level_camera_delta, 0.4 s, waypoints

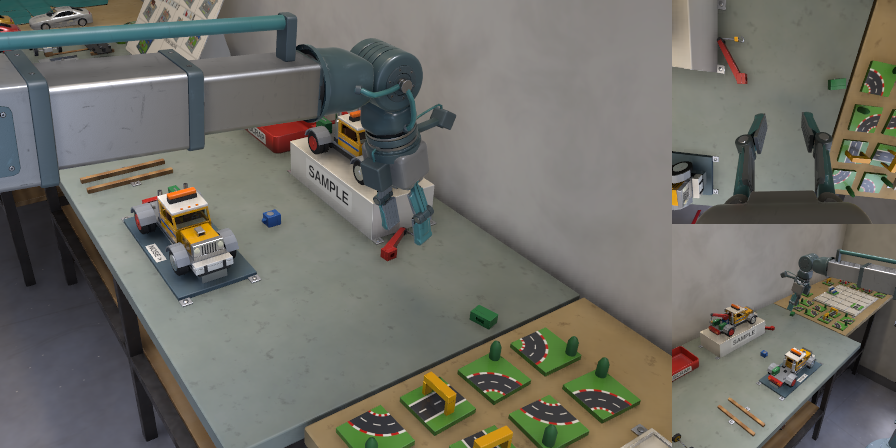R 101 499 806, 19 97 13, 69 -4 -72, 45. Base. Camera 620, 1 53 85, 100 -1 0

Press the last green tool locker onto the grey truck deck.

R610582443484493522501 B500500500
